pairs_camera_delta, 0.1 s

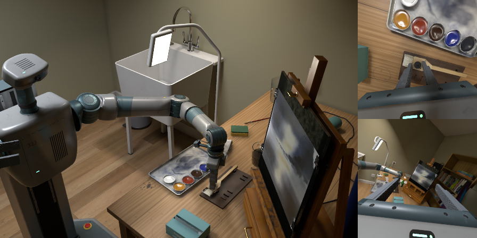R -415 84 886, 91 -17 38, 41 18 -89, 128. L 154 288 1565, 0 84 55, 30 -52 80, 34. Base. Camera 1147, -1 -84 -54

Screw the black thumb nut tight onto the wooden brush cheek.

R: position x=+0 y=+0 z=+0 rotation rx=+0.0 ry=+0.0 rz=+0.0 | L: position x=+0 y=+0 z=+0 rotation rx=-0.2 ry=-28.4 rz=-18.7 | base forward=+0 left=+0 turn_left=+0.0
